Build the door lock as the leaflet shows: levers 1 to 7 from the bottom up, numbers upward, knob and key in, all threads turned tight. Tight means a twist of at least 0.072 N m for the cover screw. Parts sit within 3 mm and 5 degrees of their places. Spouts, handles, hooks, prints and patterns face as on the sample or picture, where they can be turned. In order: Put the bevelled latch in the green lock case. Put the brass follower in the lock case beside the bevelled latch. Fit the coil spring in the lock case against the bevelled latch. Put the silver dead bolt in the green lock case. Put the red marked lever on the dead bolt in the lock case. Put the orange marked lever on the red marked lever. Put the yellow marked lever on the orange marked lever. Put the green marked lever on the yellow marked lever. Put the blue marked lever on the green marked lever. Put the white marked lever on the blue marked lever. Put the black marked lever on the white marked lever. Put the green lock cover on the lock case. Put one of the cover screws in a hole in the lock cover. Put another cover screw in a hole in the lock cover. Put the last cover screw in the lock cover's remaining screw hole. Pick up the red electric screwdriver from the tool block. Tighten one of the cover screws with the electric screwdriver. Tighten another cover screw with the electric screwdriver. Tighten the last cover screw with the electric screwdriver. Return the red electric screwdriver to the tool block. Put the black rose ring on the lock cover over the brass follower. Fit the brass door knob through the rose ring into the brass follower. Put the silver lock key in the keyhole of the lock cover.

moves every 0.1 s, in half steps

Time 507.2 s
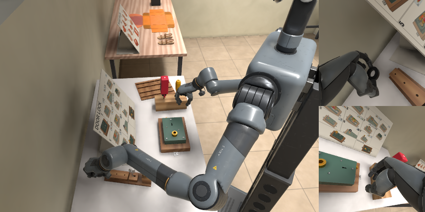C544 R537717481500600500408500538024t517526624i525567625m506567625r487540567e645688492 L442725381499600500594501465022t517480608i526428609m506456566r487459559e537660325

L605440525499530498500
L607450531499532498500
L607458537501534498500
L609464545501534498500
L608472554499534498500
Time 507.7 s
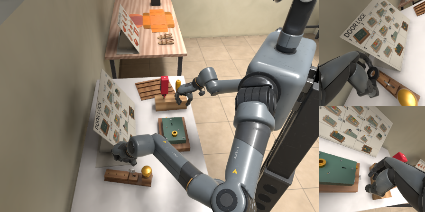C544 R537717481500600500408500538024t517526624i525567625m506567625r487540567e645688492 L472713391499600500579500438022t517480608i526428609m506456566r487459559e549647311

L605482561499534498500
L601490566499536498500
L598498571499536498500
L593508577501534498500
L588516580501532498500
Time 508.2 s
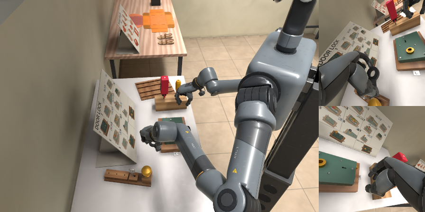C544 R537717481500600500408500538024t517526624i525567625m506567625r487540567e645688492 L499712410500600500555500416022t517480608i526428609m506456566r487459559e550646310

L582528587500532500500
L572536589500532500500
L567542593501530498500
L562546592501528498500
L552548578501524498500
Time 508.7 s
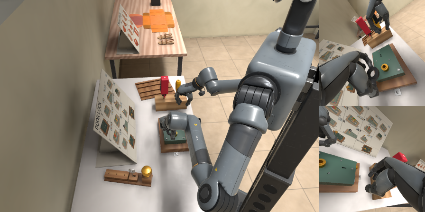C544 R537717481500600500408500539024t517526624i525567625m506567625r487540567e645688492 L518722434500600500529499404022t517480608i526428609m506456566r487459559e544663323

L541548561500520500500
L522544533
L507536510502502499500
L500520500
L499506498
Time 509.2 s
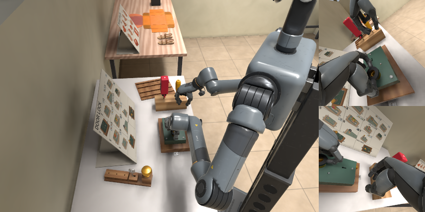C544 R537717481500600500408500538024t517526624i525567625m506567625r487540567e645688492 L522731441500600500523500403022t517480608i526428609m506456566r487459559e544671330

hold
L500500500
hold
L501500502499500496500
L501502504498500494500
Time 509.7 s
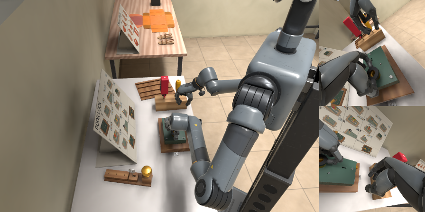C544 R537717481500600500408500538024t517526624i525567625m506567625r487540567e645688492 L522732441502600499523499403022t517480608i526428609m506456566r487459559e543670331

hold
L501500502
hold
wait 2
L499500502498500499500
L499502502
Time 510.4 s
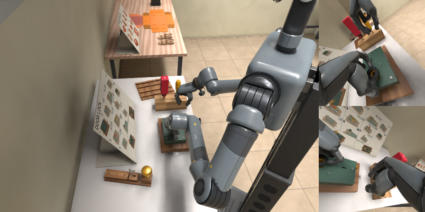C544 R537717481500600500408500538024t517526624i525567625m506567625r487540567e645688492 L523732441503600498523498403022t517480608i526428609m506456566r487459559e542671332

L500504500
L502504499
L502504499
L500504500
hold
